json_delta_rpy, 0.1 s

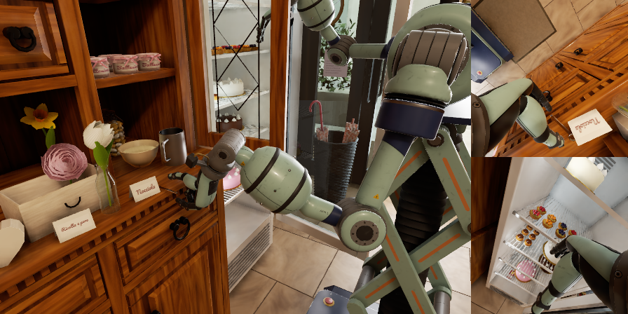R 605 -179 1282, 0 0 -100, 100 0 0, 96, tips 15 -12 123, 21 106 124, 4 106 125, -13 107 122. L 528 461 932, 96 -1 -27, 27 -1 96, 38, tips 15 -2 125, 15 -67 126, 6 -43 74, -10 -40 66. Camera 22 911 1296, 54 -75 -38, -82 -57 -3

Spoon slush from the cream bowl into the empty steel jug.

{"left": {"position": {"x": 1.1, "y": 0.1, "z": 0.4}, "rotation": {"roll": -0.3, "pitch": -1.4, "yaw": 0.0}, "grip": 0.30, "thumb": {"thumb_x": 0.1, "thumb_y": -3.3, "thumb_z": 0.3}}}
